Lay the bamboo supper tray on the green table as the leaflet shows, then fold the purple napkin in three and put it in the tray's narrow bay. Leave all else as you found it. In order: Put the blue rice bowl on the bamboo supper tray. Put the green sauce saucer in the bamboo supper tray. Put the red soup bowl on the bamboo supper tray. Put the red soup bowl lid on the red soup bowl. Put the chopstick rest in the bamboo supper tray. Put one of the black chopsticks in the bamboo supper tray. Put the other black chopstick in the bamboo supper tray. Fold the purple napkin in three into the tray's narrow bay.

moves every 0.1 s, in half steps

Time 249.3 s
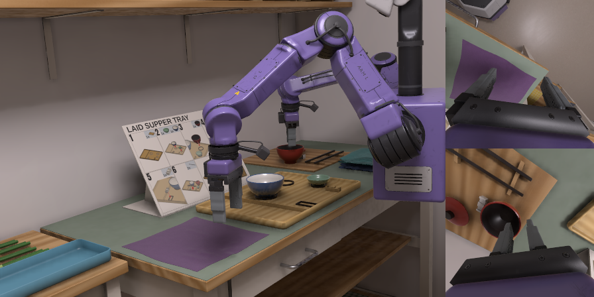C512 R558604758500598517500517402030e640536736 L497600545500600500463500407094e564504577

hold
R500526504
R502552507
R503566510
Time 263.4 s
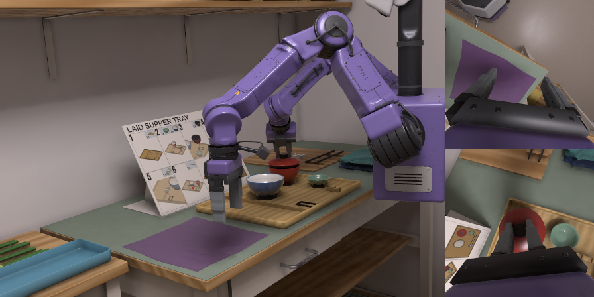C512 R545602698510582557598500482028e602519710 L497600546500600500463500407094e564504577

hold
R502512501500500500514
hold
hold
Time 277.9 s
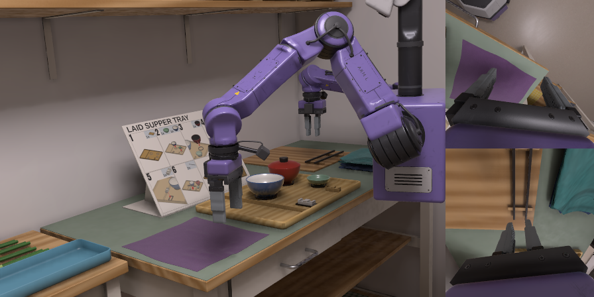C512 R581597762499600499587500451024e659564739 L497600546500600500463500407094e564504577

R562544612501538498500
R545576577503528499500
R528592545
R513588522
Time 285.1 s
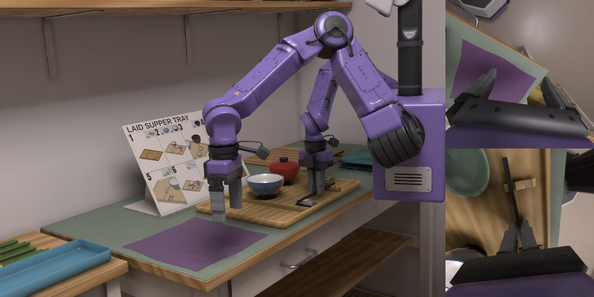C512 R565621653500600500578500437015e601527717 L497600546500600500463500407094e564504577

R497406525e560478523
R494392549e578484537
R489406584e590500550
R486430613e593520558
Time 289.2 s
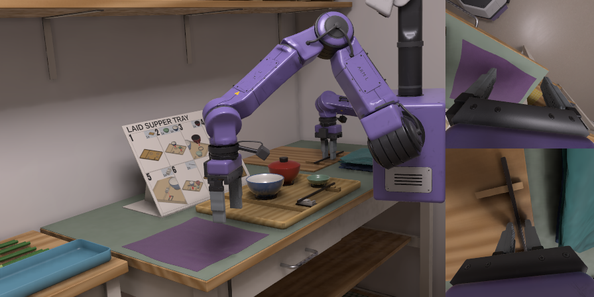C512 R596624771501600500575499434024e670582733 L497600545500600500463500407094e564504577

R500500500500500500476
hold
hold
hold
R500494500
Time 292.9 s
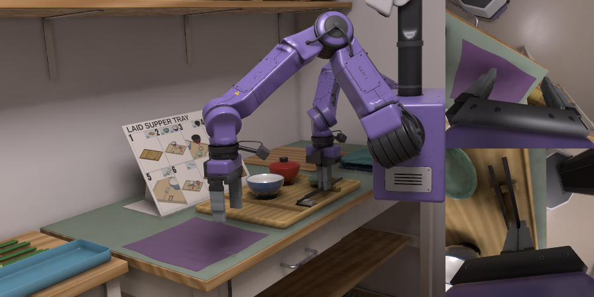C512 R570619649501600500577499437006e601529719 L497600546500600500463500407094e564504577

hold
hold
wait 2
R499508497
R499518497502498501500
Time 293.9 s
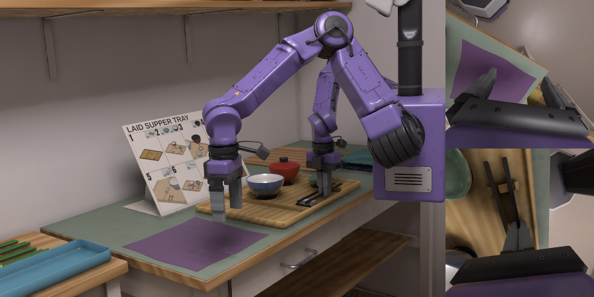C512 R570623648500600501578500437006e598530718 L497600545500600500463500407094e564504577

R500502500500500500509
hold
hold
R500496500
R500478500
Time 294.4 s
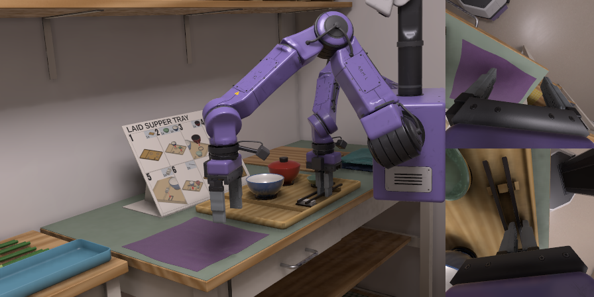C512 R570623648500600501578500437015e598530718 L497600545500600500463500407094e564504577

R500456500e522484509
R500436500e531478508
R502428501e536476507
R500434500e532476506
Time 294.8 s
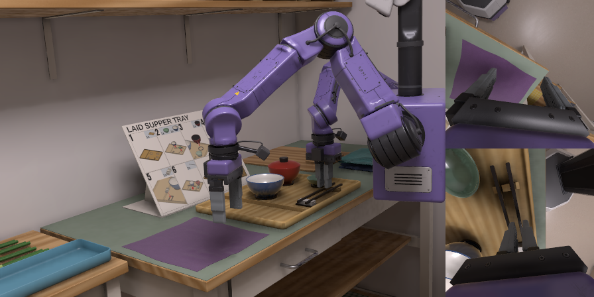C512 R570615649500600501578500437015e602528719 L497600545500600500463500407094e564504577

R501448498
R501468498
hold
hold
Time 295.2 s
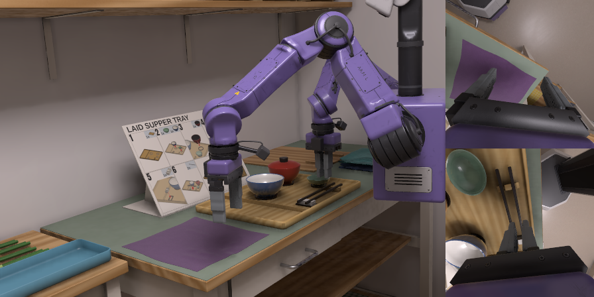C512 R570608648500600501578500437015e605525719 L497600545500600500463500407094e564504577

hold
hold
B500500501
B500500510
B500500525
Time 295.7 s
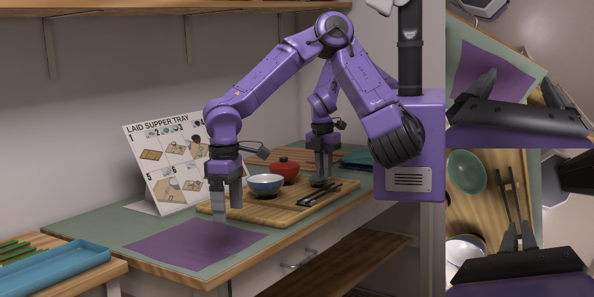C512 R570608648500600501579500438015e604525718 L498600544500600500464500407094e564504577

L501500496 B500500543
B500500556
B500500565
B500500567
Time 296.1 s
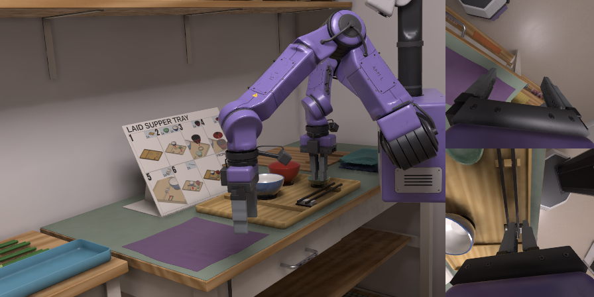C512 R564608638500600501587500451015e587525713 L509600524500600500479500402094e569504566

R500500500 B500500564
B500500555
B500500542
B500500525
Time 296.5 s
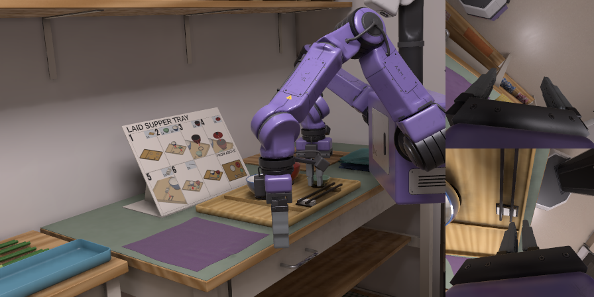C512 R560608625500600501594500466015e570525703 L524600504500600500495500400094e577504556

R501500503
L499498504
hold
hold
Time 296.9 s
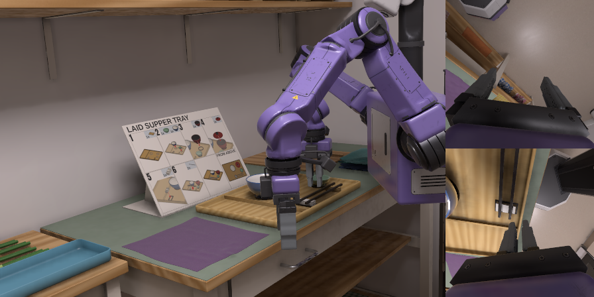C512 R559608625500600501595500467015e569525703 L526599503500600500497500400094e577504555

hold
hold
hold
R480502479500506500529 L488502508500516500460
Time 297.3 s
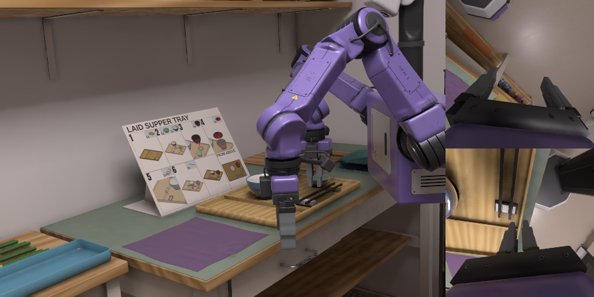C512 R559608625500600501595500467015e569525703 L526600503500600500497500400094e577504555

R457504456500512500500 L478504517500532500460
R431508428500518500500 L467508524500546500471
R416510412500522500500e450506408 L462508526500550500500
R406512404500526500500e448514401 L461508528500552500500
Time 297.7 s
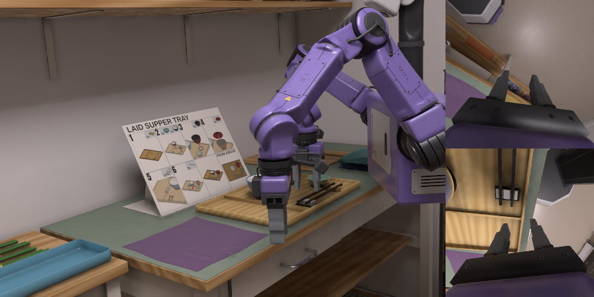C512 R551609616500600501592500460044e564524693 L521600506500600500477500403044e577504554

R402512398497526501500e452520396 L462506531500552500500
R400510397497526501500e458524394 L462506531500554500500
R400510397497526501500e463530391 L463508529500554500500
R400510397499528502500e468536389 L461508528502554501500
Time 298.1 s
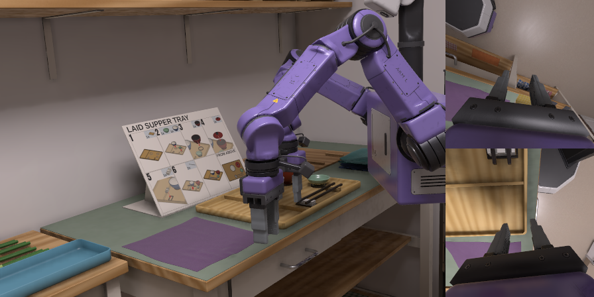C512 R536611600501600501585500448044e556528676 L516601511500600500450500413044e575505553

R402514398499528502500 L463508529502552501500
R408520404499526504500 L462506531502552501500
R421530416497522503500 L463506529500552500500
R447538443 L463506529500552500500e483510494
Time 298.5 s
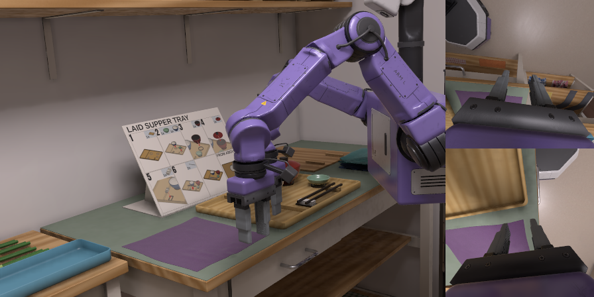C512 R521614585501600501577500436044e553535658 L510603515500600500428500431044e573506550

R469542469 L463508529500552500500
R487532489 L462506531500552500500
L462506531499554502500
L463506529499554502500
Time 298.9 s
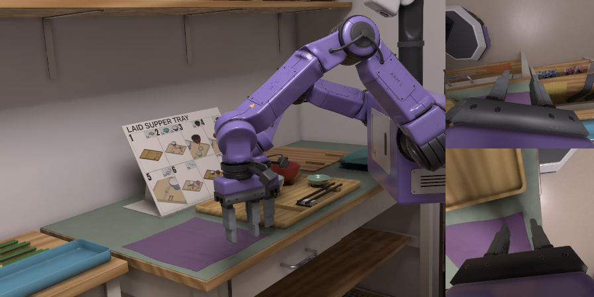C512 R517619581500600500575500434044e551539654 L504604520500600500411500454044e570508549

L463508529499554502500
L463508529500552500500
L463508529500552500500
L461506530500552500500
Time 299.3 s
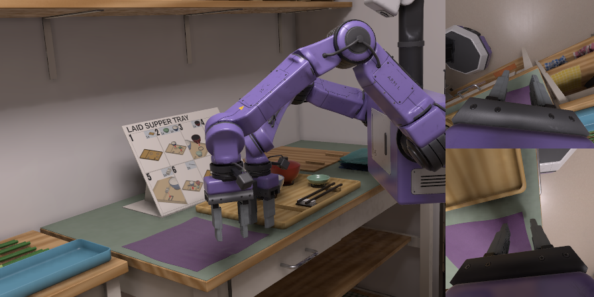C512 R517620581500600500575500434044e551539654 L498605524500600500402500482044e568510547

R500500500 L461506528502554501500e479518492
L461506528502552501500
L463508529500552500500
L463508529500552500500
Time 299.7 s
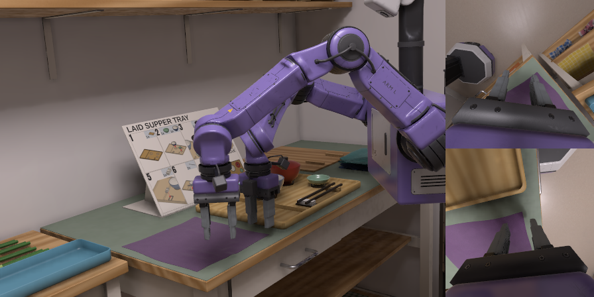C512 R517620581500600500575500434044e551539654 L492606529500600500401500511044e564513546

L462508531500554500500
L462508531501552503500
L463508529499554502500
L463508529499552502500
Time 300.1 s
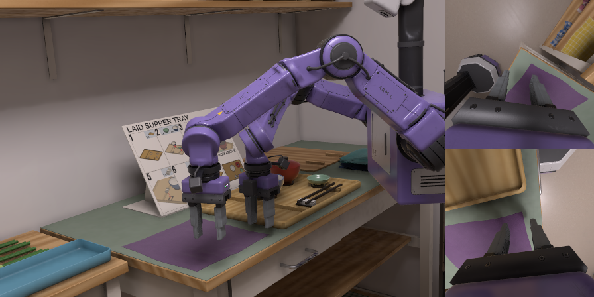C512 R517620581500600500575500434044e551539654 L486608533500600500408500539044e561516544

L463514529500552500500
L466532526500546500500
L472552521500540500500
L482562514502526501500
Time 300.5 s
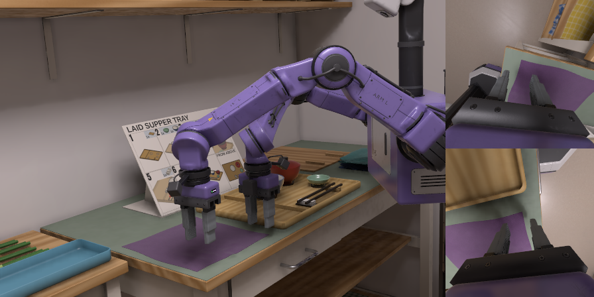C512 R517620581500600500575500434044e551539654 L481612537501600500421501562044e556521543

L490558509502514501500
L495540502
L500522500499502502500
L500510500
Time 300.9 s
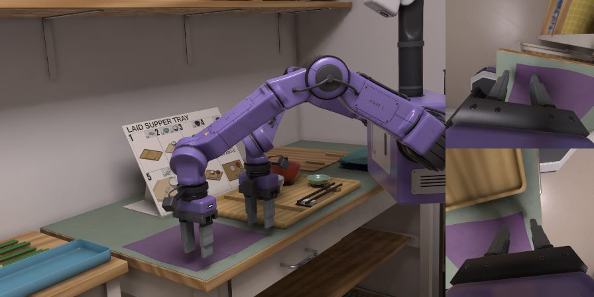C512 R517620581500600500575500434044e551539654 L479619538500600500425500566044e553525542

hold
hold
L500500500
R500502500 L500502500
R504516501 L500516496
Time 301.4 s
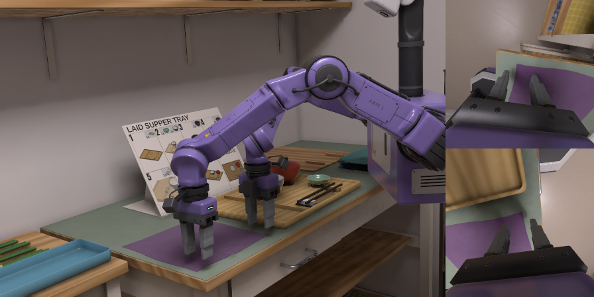C512 R517620581500600500575500434044e551539654 L479620538500600500425500566044e553525543

R507532503e494516500 L498532493e489516502
R507540503502502501500e492520499 L498540493e487520501
R504538501e493520497 L500538496e489520502
R502532501e495516496 L500530500e491516501
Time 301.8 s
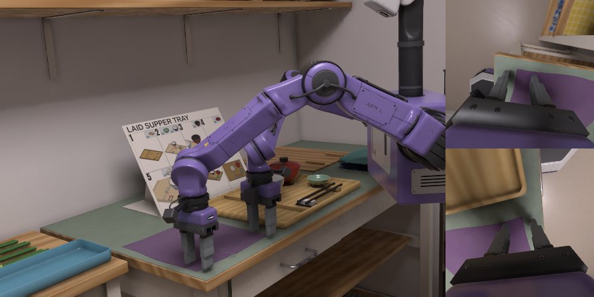C512 R518626582500600501574500433044e550542654 L479626537500600500425500566044e552528543

R502524501500500500500 L500522500e493512502
L502514501
R500508500500500500493 L500508500500500500492
R497506501 L499506502
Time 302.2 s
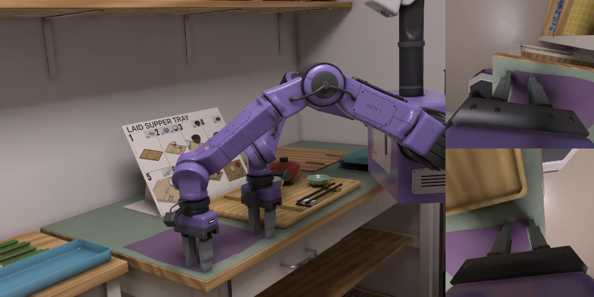C512 R518627582499600501574501433037e550543653 L479627537499600500425500566036e551529543

R495506502498500499492 L496506505501500498493
R492506505 L493506506
R491506507498500499491 L491506507501500498490
R488506508 L490506509
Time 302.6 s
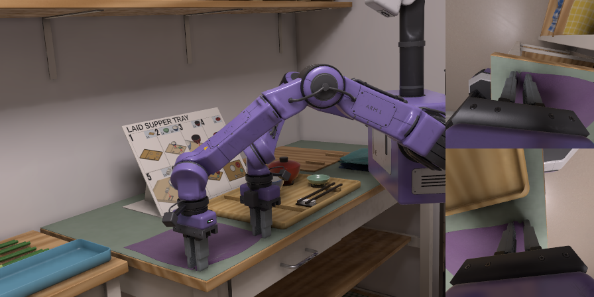C512 R518627582499600500574501433020e550543654 L478627538500600500425500566019e551530543

R490506509501500498494 L490506509500500500495
R487506510 L490506509
R487506510501500498494 L490506509500500500495
R487506510500500500500 L487506510
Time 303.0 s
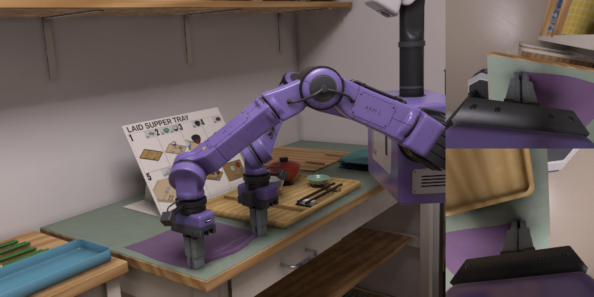C512 R516627583500600500574500433006e550543654 L477627539499600500425500566007e550531543

R487506510500500500495 L487506510501500498495
R487506510 L487506510
R487506510 L490506509
R490504509 L491504507
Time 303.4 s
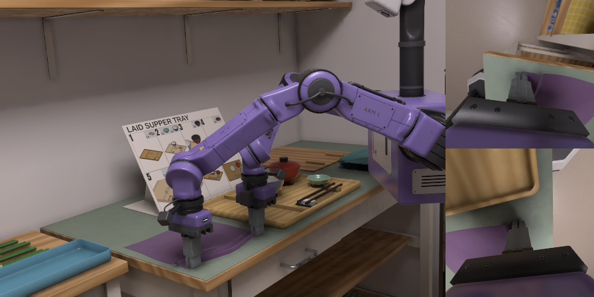C512 R515627585500600500574500433002e550544655 L476627540500600500425500566002e549532544

R493502506
R496500505 L497500503
R497496503 L497496501
R497486501 L499486502
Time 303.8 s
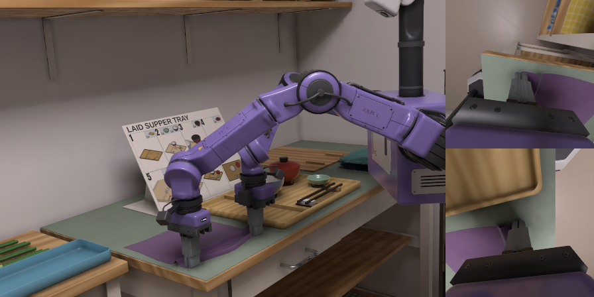C512 R514627585500600500574500433002e550543656 L475627541500600500425500566002e549533544

R498476499 L499476502
R500466500 L502466501
R500466500 L502464501
R500474500 L502474501
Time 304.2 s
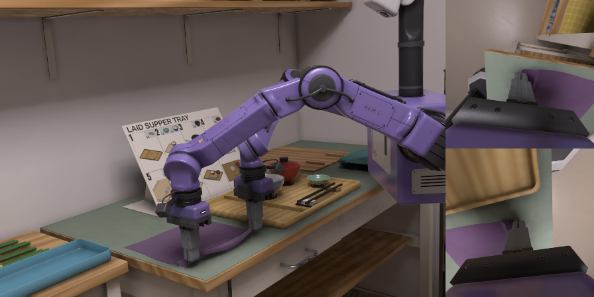C512 R514622585500600500574500433002e550541656 L475622541500600500425500566002e550530544

hold
hold
hold
hold
R496470505500498500500 L493470506
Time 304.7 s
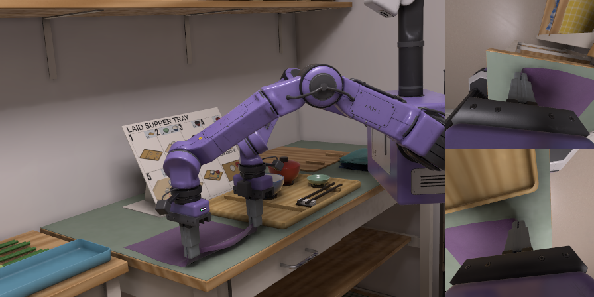C512 R514621585500600500574500433002e551540656 L475621541500600500425500566002e551530544

R489440511e507480516 L487438510497500501500
R482402519e511466521 L480402518
R477380526500498500500e515460523 L481380523
R473366537500492500500e518454526 L483366528498494499500
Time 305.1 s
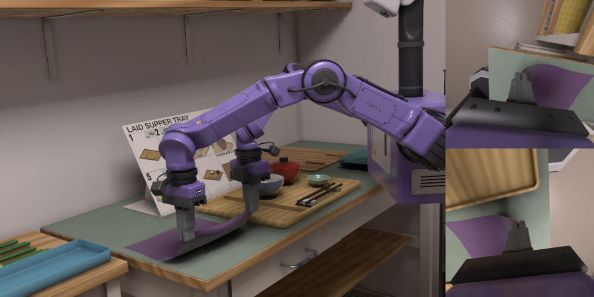C512 R512609587500600500575500434002e552536659 L473609543500600499425500566002e553527545

R470364549501484498500e518458531 L493364529499486497500
R468370565503474497500e515466538 L509370531498474495500
R467382579503464497500 L527382536497464492500
R467402586505458498500 L543400538495456492500
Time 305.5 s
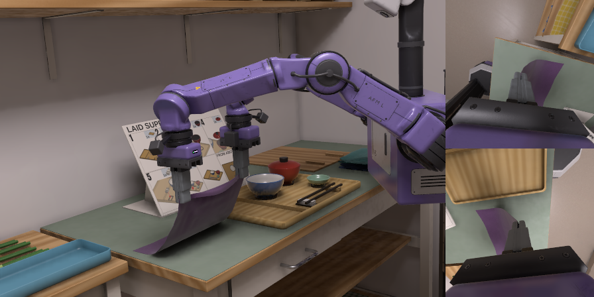C512 R507589596501600501582500443002e555530664 L473588548501600498418502558002e556522547

R469418587505452498500 L551418539495452490500
R468436582505452498500 L560436540495452490500
R470448578505450498500 L562448539496452488500
R470458572507452498500 L566458540496450488500
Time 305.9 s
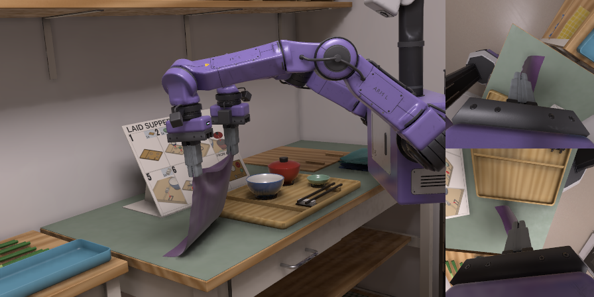C512 R502577609501600503594500466002e556528671 L481577554506600497407507535002e561516552

R471464570507452498500e496508526 L568464541496450488500e541466533
R471468564507452498500e495512524 L571470545498450489500e545468534
R472472562506452500500 L572474547498450489500
R471476558506450500500 L572478552501450487500
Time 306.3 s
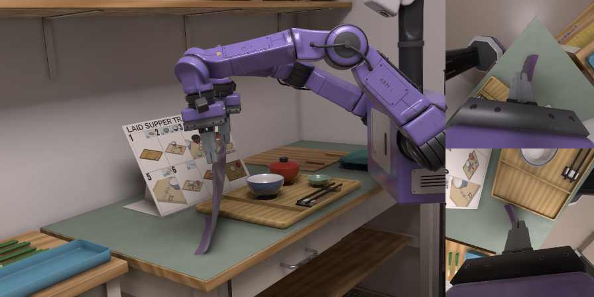C512 R497572620501600507600500491002e555529675 L492571561513599498401513509002e569510557

R473478554506452500500 L573480554501450487500
R472480549506452500500 L573482556502450488500e546470509
R474480546506452500500 L573482560502450488500e546470503
R475482542506452502500 L572482562502450488500e545470489
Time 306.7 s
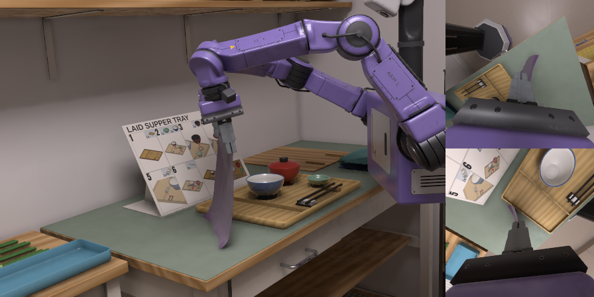C512 R493568628498600510598500518002e555531677 L503568570518598503403518483002e576505560

R474482539506450502500 L571482566502452488500e546472492
R476480536506450502500 L571482571504452489500e545474494
R476480534506452502500 L571482572505452487500e545476489
R480480531506452502500 L569482576507450488500e544478487
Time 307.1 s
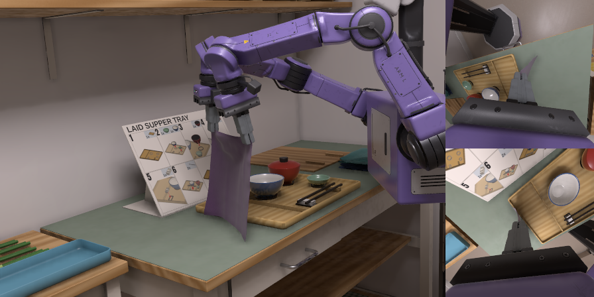C512 R489565634495599512590500543002e554533679 L514565581522597510412524459002e584501559

R481480527503452503500 L567480577506450490500e541480482
R482480525505452504500 L563480580508450490500e541480482
R483482521503452503500 L562482584508450490500e538482478
R486482518505454504500 L556484582508454490500e531486476
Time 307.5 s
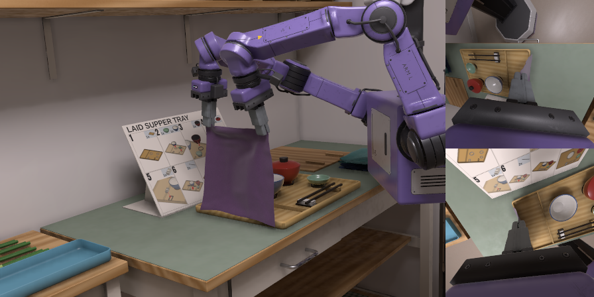C512 R486562638490599512576500565002e554534681 L524562593523595519427530438002e590498556

R490484515503460503500 L549486573507460492500e526488476
R492490510503472503500 L534490550504472495500e518492481
R496494505 L519494529503484497500e509496488
hold
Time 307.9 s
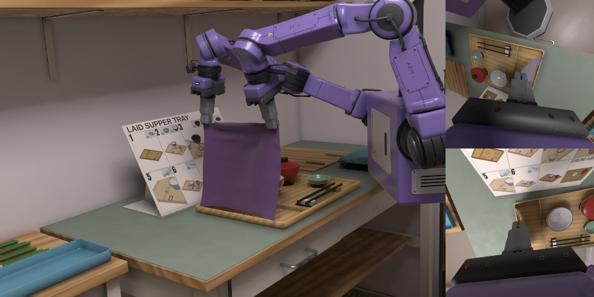C512 R485560640487598511563500578002e553535682 L530560602522594525440533427002e594497553

hold
hold
hold
hold
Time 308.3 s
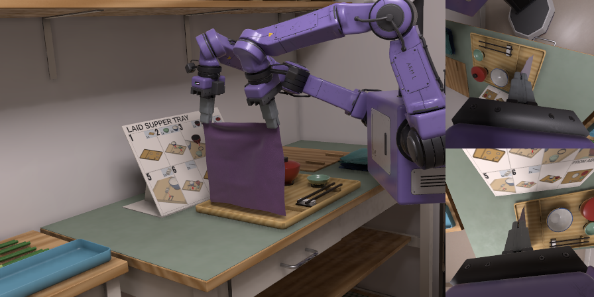C512 R484560639486598511563500578002e553535683 L530560603522594526441534427002e594497553

hold
hold
R502500501
hold
